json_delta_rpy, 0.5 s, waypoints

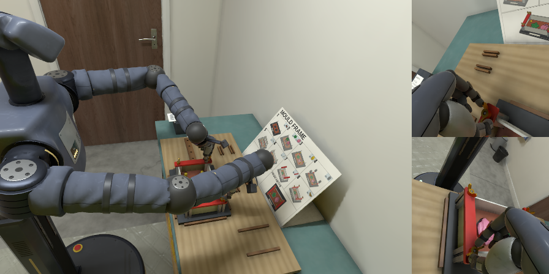R 581 -113 109, 1 0 -100, -89 46 -1, 5, tips 15 33 124, 16 61 126, 6 44 74, -10 40 67, -21 39 60. L 583 102 106, 0 0 -100, -61 -80 0, 11, tips 16 -28 124, 15 -66 125, 6 -43 72, -10 -40 64, -21 -39 58. Base. Camera 328 -667 847, 23 75 -62, 97 -24 7

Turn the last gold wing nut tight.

{"right": {"position": {"x": 0.3, "y": 0.7, "z": -0.5}, "rotation": {"roll": 0.2, "pitch": 0.4, "yaw": -20.8}, "thumb": {"thumb_x": -0.1, "thumb_y": -0.2, "thumb_z": 0.0}, "index": {"index_x": -0.1, "index_y": 0.3, "index_z": 0.0}, "ring": {"ring_x": -0.2, "ring_y": -0.5, "ring_z": -0.7}, "little": {"little_x": -0.2, "little_y": -0.4, "little_z": -0.6}}, "left": {"position": {"x": 1.6, "y": 0.1, "z": -0.4}, "rotation": {"roll": 0.1, "pitch": -0.1, "yaw": -20.7}, "grip": 0.11, "thumb": {"thumb_x": -0.4, "thumb_y": 0.0, "thumb_z": 0.0}, "index": {"index_x": -0.2, "index_y": 0.5, "index_z": 0.0}, "middle": {"middle_x": -0.1, "middle_y": -0.1, "middle_z": 0.0}, "ring": {"ring_x": 0.3, "ring_y": 0.1, "ring_z": 0.8}, "little": {"little_x": 0.5, "little_y": 0.6, "little_z": 0.8}}, "base": {"forward": 0.4, "left": 0.0, "turn_left": 0.0}}
